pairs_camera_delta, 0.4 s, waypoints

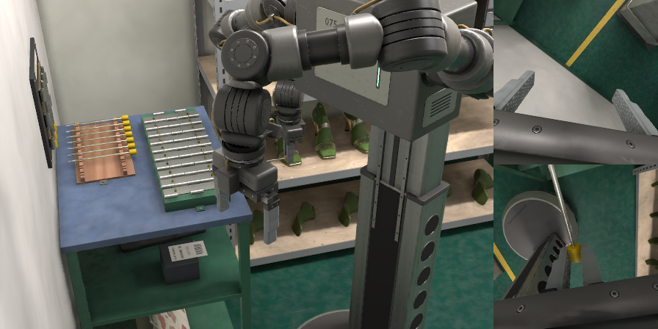R 125 -24 2003, 2 84 54, -25 -51 82, 15. L -1 92 1138, 2 84 54, 66 39 -64, 110. Base. Camera 1105, -2 -84 -54

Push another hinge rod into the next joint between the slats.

R: position x=-138 y=+22 z=-29 grip=-8 | L: position x=-1 y=+0 z=+0 | base forward=+0 left=+0 turn_left=+0.0
